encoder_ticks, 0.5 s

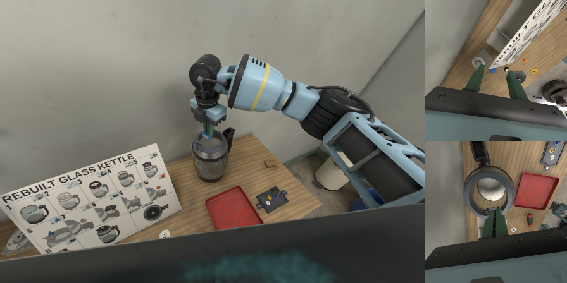R joints 95 15 -79 83 -95 101 -62, 481 -43 286, 0 -2 -100, -78 -63 1, 3. L joints 93 92 -75 110 94 -100 -26, 322 516 303, -2 0 -100, -70 -71 1, 46. Torso joints 513. Base. Camera 98 -9 640, 69 -8 -72, -12 -99 0
3132,2216,1154,2991,968,3197,1345,3,3105,3090,1198,3303,3114,912,1756,46,513,0,0,2048

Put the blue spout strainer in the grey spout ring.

3105,2181,1132,2943,935,3155,1324,0,3104,3090,1198,3302,3115,913,1755,46,513,0,0,2048
